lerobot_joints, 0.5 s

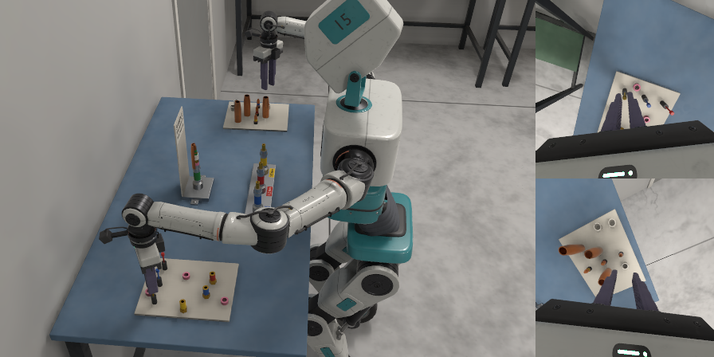R joints 121 80 -110 88 -85 101 -146, 410 -525 961, 0 0 -100, -45 -89 0, 36. L joints 100 59 -98 61 -86 93 -145, 528 506 916, 0 1 -100, 54 -84 0, 14. Torso joints 306. Base. Camera 78 1370 2008, 13 -77 -62, -98 -18 1
{"right_j1.pos": 121.3, "right_j2.pos": 79.9, "right_j3.pos": -110.4, "right_j4.pos": 87.8, "right_j5.pos": -85.1, "right_j6.pos": 100.7, "right_j7.pos": -145.7, "right_grip.pos": 28, "left_j1.pos": 99.8, "left_j2.pos": 58.5, "left_j3.pos": -97.9, "left_j4.pos": 60.7, "left_j5.pos": -86.1, "left_j6.pos": 92.8, "left_j7.pos": -145.0, "left_grip.pos": 11, "t1.pos": 305.8, "forward.pos": 0.0, "left.pos": 0.0, "turn_left.pos": 0.0}

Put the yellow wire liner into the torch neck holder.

{"right_j1.pos": 121.3, "right_j2.pos": 79.9, "right_j3.pos": -110.4, "right_j4.pos": 87.8, "right_j5.pos": -85.1, "right_j6.pos": 100.6, "right_j7.pos": -145.7, "right_grip.pos": 28, "left_j1.pos": 101.5, "left_j2.pos": 58.1, "left_j3.pos": -97.3, "left_j4.pos": 60.1, "left_j5.pos": -86.3, "left_j6.pos": 95.0, "left_j7.pos": -145.2, "left_grip.pos": 5, "t1.pos": 305.8, "forward.pos": 0.2, "left.pos": 0.0, "turn_left.pos": 0.0}
